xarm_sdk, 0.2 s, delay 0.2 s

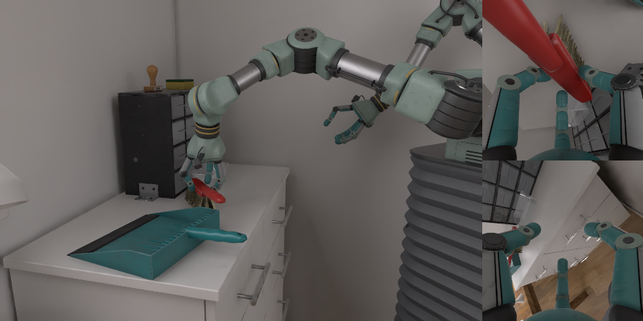R 497 107 159, 53 58 -62, -42 -45 -79, 68, tips 0 -42 146, 36 21 146, -36 21 146. L 466 591 67, 29 -7 -95, 16 99 -2, 39, tips 0 33 147, 21 -13 145, -21 -13 145. Camera -403 982 357, 84 -49 -23, -50 -87 0
right.set_servo_cartesian([497.1, 107.0, 158.8, -128.1, 0.1, -42.6])
right.set_gripper_position(405)
right.move_thumb(0.0, -41.8, 146.1)
right.move_index(36.3, 20.7, 146.2)
right.move_middle(-36.3, 20.9, 146.3)
left.set_servo_cartesian([465.7, 591.5, 66.8, -178.7, 17.4, 171.5])
left.set_gripper_position(233)
left.move_thumb(0.0, 32.9, 146.8)
left.move_index(21.5, -13.0, 145.2)
left.move_middle(-20.5, -13.0, 145.0)

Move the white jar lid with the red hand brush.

right.set_servo_cartesian([497.0, 106.6, 158.9, -128.2, 0.1, -42.6])
right.move_thumb(0.0, -41.8, 146.0)
right.move_index(36.0, 20.5, 146.3)
right.move_middle(-36.0, 21.5, 146.3)
left.set_servo_cartesian([455.0, 535.1, 67.9, -178.7, 17.4, 180.6])
left.set_gripper_position(143)
left.move_thumb(0.0, 15.5, 141.3)
left.move_index(18.4, -0.9, 141.5)
left.move_middle(-20.4, -2.2, 142.9)
